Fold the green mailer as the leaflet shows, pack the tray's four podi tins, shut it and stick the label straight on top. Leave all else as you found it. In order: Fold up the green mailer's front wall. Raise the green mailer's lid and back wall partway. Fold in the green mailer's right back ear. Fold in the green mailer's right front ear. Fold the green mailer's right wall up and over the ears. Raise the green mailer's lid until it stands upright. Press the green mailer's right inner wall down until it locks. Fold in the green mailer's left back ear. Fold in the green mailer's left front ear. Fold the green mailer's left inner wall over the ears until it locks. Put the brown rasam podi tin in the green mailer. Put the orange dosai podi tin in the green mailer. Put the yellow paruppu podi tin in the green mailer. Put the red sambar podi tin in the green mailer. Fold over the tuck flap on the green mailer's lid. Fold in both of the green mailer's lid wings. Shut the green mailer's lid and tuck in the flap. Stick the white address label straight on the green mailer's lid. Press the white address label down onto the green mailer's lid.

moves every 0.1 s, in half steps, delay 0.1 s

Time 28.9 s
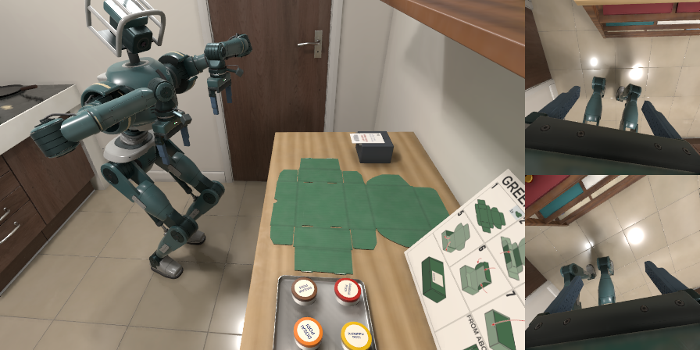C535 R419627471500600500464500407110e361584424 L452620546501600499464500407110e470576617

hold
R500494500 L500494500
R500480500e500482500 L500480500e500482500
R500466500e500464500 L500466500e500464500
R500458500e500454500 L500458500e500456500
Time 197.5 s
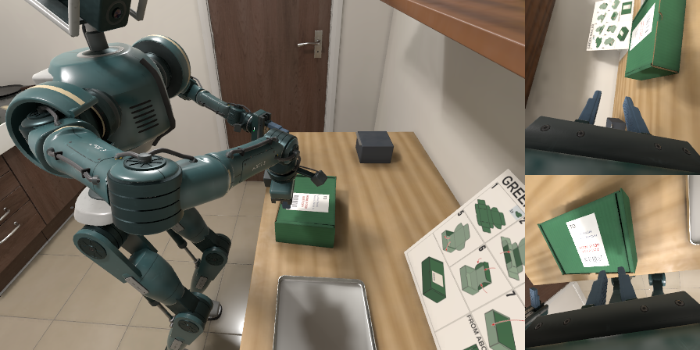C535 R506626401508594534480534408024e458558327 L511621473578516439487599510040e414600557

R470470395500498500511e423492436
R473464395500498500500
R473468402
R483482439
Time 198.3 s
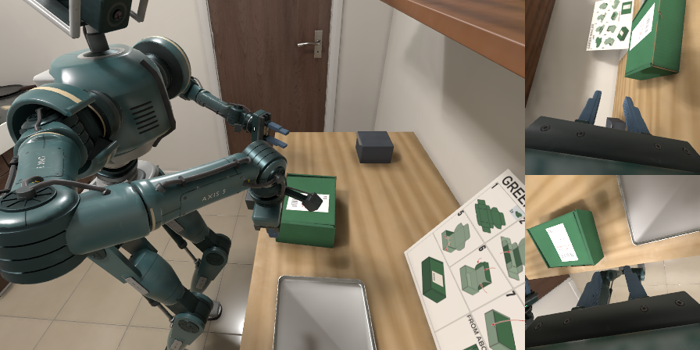C535 R498618373507594534481534408040e436555309 L511621473578516439487599510040e414600558

hold
hold
hold
hold
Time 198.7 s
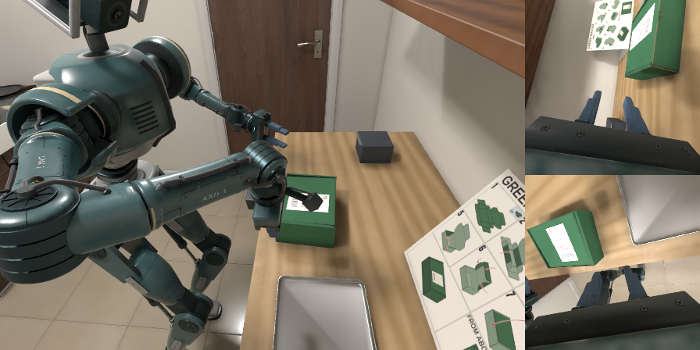C535 R498618373507594534481534408040e436555309 L511621473578516439487599510040e414600558

hold
hold
hold
hold
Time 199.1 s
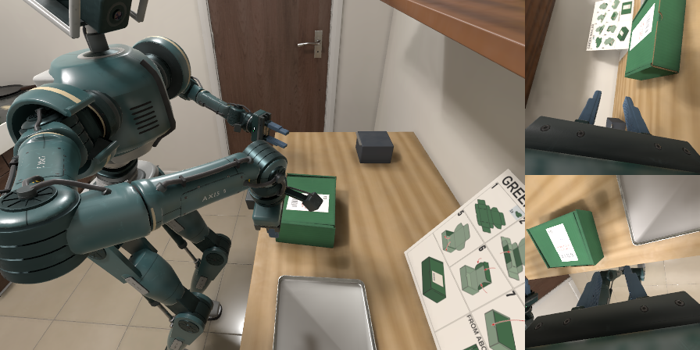C535 R499618373507594534481534408040e436555309 L511621473578516439488599510040e414600558

done
